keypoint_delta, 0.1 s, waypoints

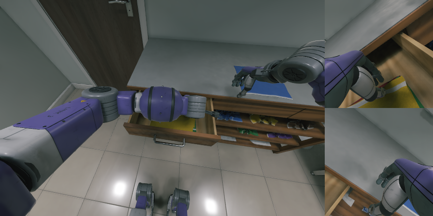R 325 342 329, 0 100 0, 12 0 99, 50, tips 14 14 124, 21 79 125, 4 79 125, -13 80 122. L 139 486 310, 1 100 3, -15 3 -99, 13, tips 15 -33 124, 21 -61 126, 4 -61 125, -13 -61 122. Base. Head 8 56. Camera 1225, 0 83 56, 100 0 0

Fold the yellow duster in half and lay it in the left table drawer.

R500500499500500505499500496t500500500i499500500m500499500r500500500 L514498493498501494501500512t500505500i500495500m500495500r500495500 B500500500 E500499
